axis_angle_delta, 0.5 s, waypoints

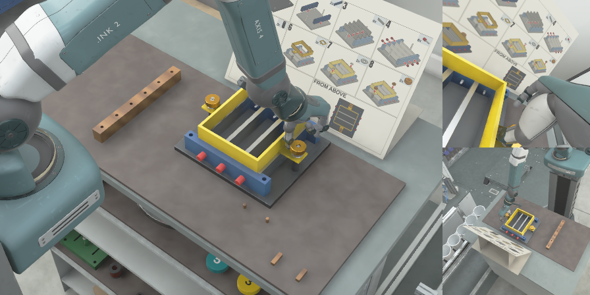R 580 -173 84, 0 -1 -100, 94 -33 0, 33, tips 20 11 125, 15 75 125, 7 43 74. Base. Camera -243 -624 1079, 52 42 -74, 63 -78 0

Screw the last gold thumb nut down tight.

position: -0.1 -3.0 0.0; rotation: -0.04 -0.18 -0.98 3.0; gripper: 2.0; thumb: -0.9 1.4 -0.1; index: 0.0 0.0 0.0; middle: 0.0 0.0 0.0
base: 0.0 0.0 0.0
